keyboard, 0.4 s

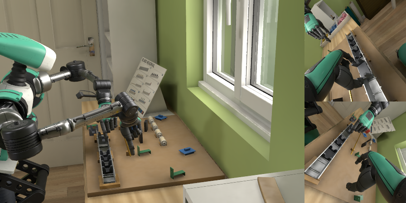R -97 546 1224, 16 99 3, -17 0 98, 44, tips 15 6 125, 15 87 125, 6 44 74, -10 40 66, -21 39 60. L -219 597 1462, 5 100 1, -19 0 98, 34, tips 15 -12 124, 15 -78 125, 6 -45 63, -10 -42 56, -22 -42 51. Base. Camera 686, -1 30 96, 100 4 0

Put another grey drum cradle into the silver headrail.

R> x1 L> d1 f5 x15
